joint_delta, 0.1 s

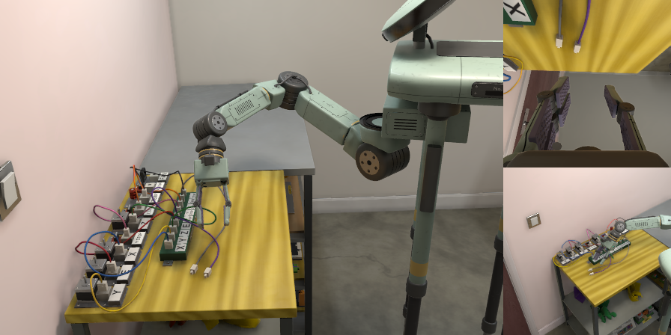R joints 34 111 -86 108 143 -52 132, 591 346 129, -25 67 -70, -94 -35 0, 50. Torso joints 609. Base. Camera 140 1326 754, 30 -86 -42, -95 -31 -5

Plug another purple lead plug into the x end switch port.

R533486471611385655654500 B500500500
